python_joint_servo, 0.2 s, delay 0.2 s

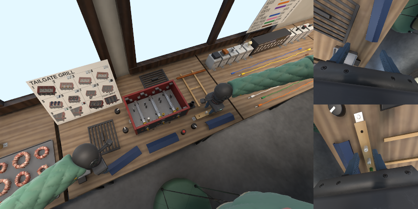R joints 85 61 -123 122 -115 60 -20, 553 -314 78, 0 0 -100, 100 -1 0, 36. L joints 76 73 -109 130 -116 68 -15, 502 360 131, 0 0 -100, -98 -21 0, 80. Torso joints 908. Base. Camera 330 186 905, 41 -23 -88, -41 -91 4
right.servo_j([1.478, 1.059, -2.150, 2.129, -2.009, 1.051, -0.357])
right.gripper.move(0.036)
left.servo_j([1.329, 1.279, -1.906, 2.270, -2.018, 1.192, -0.267])
left.gripper.move(0.080)
torso.move(0.908)
base.move(0.000, 0.000, 0.000)

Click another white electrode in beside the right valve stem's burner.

right.servo_j([1.452, 1.046, -2.150, 2.108, -2.027, 1.033, -0.352])
